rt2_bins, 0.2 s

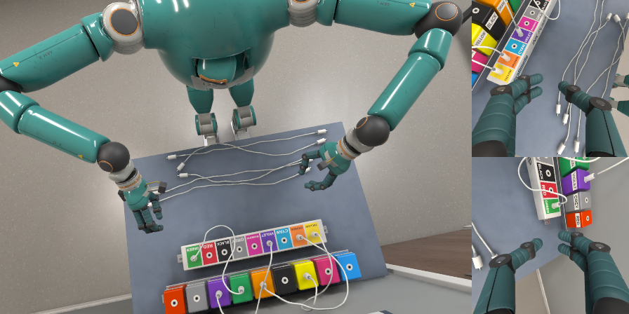R 542 -260 167, 63 16 -76, 78 -13 62, 24, tips 0 -21 145, 12 20 147, -12 20 146. L 499 184 167, 21 -52 -83, -94 -34 -2, 24, tips 0 21 145, 12 -20 147, -12 -20 146. Base. Camera 618 -48 992, -26 5 -97, 18 98 0

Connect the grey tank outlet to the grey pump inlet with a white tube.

0 113 120 119 113 152 134 206 128 128 128 128 128 128 128 128 128 117 137 118 148 143 125 207 128 128 128 128 128 128 128 128 128 128 128 128
